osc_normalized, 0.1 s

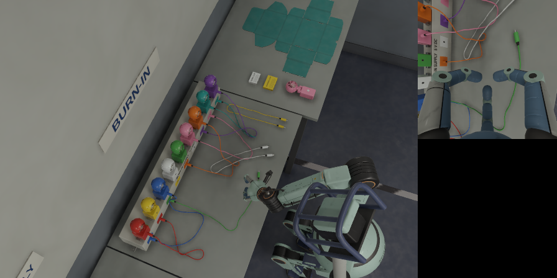R 399 16 109, 54 -40 -74, -64 38 -67, 23, tips 0 -19 133, 17 10 133, -17 10 133. Base. Camera 211 709 1868, 22 -42 -88, -92 -40 -4

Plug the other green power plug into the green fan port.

[-0.035, -0.060, -0.020, 0.032, -0.011, -0.105, 0.67, 0.000, 0.000, 0.000, 0.000, 0.000, 0.000, 0.000, 0.000, 0.000, 0.000, 0.000, 0.000]
